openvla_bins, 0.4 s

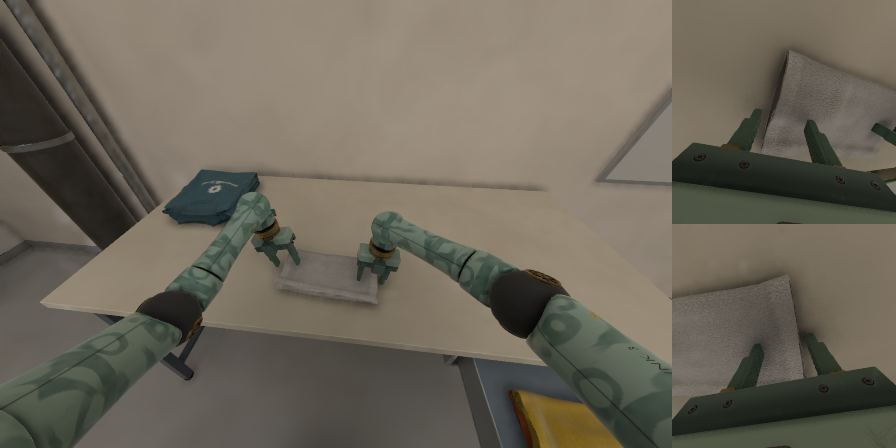R 106 165 681, -12 75 65, 99 17 -2, 60. L -153 117 699, 27 75 60, 96 -13 -26, 60. Base. Head 7 40. Camera 1401, 0 -77 -64

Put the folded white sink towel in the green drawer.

128 128 128 128 128 128 138 134 137 134 131 112 147 138 128 128 128 128 128
